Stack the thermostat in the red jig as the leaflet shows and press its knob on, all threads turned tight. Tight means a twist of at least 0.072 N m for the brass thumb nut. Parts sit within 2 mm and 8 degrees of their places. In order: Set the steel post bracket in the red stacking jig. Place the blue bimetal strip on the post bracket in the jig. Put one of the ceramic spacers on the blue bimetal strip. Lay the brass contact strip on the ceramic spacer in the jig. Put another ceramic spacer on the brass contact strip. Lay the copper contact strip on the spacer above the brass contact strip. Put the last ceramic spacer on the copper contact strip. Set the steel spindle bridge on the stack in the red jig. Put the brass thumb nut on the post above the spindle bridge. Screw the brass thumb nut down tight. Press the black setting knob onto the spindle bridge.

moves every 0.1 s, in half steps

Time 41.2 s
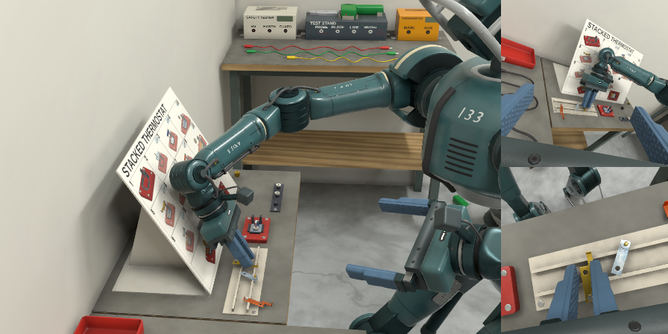C526 R496676506550587493487500401015e518618566 L537613434422522558548462579110e612667420

hold
hold
hold
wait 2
R500482500500502500500
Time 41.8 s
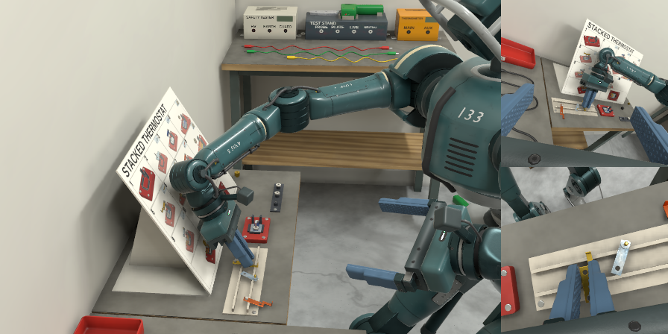C526 R496676506550586493487500401011e518618566 L537613434422522558548462579110e612667420

R501466502500506500500
R502468511500518500500
R504480521500530500500
R504486528500536500500e490486576
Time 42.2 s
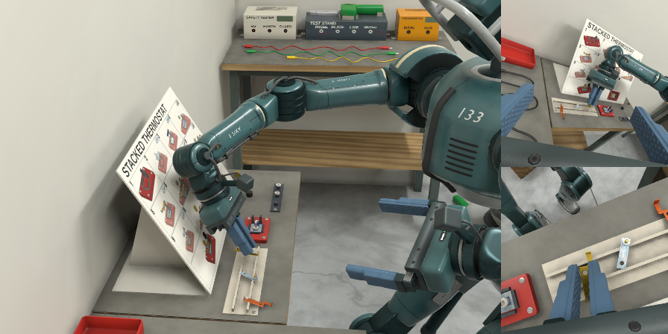C526 R497670509548587486472500404011e516616574 L537613434422522558548462579110e612667420

R506488527500538500500e495484575
R505488526500538500500
R503490527500538500500
R502494528500538500500
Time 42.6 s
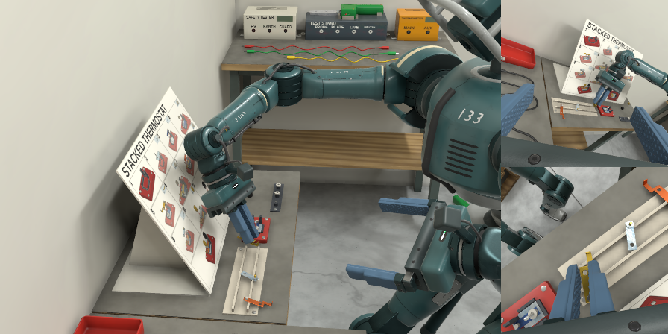C526 R498668515541587473446500416011e516613590 L537613434422522558548462579110e612667419

R504498528499538498500
R504498528499538498500
R503500529500538500500
R503500529500538500500
